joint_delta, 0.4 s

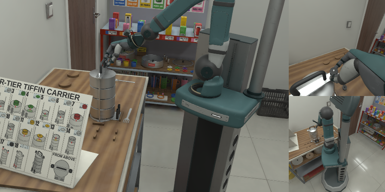R joints 72 -8 144 -7 54, 233 -407 1146, 59 -23 -77, -37 -93 0, 11, tips 13 28 125, 15 63 126, 7 44 71. Torso joints 701. Base. Camera 1176 459 1620, -74 -51 -45, -59 80 6

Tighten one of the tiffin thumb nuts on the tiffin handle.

R496509443612378489t504522493i504477491m500500496 B500500500
